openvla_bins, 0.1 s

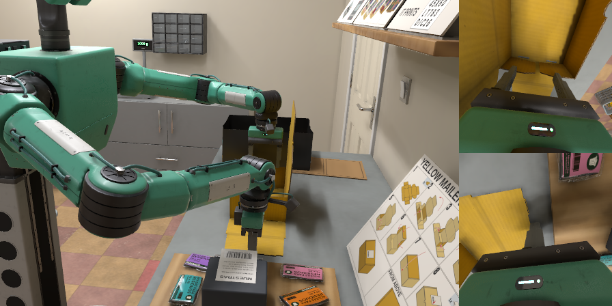R 56 243 1015, -2 95 31, -14 31 -94, 0. L 117 33 1389, -2 95 32, -99 -6 13, 79. Base. Camera 565, 2 -95 -32

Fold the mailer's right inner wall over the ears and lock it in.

128 123 127 128 128 128 0 128 128 128 128 128 128 186 128 128 128
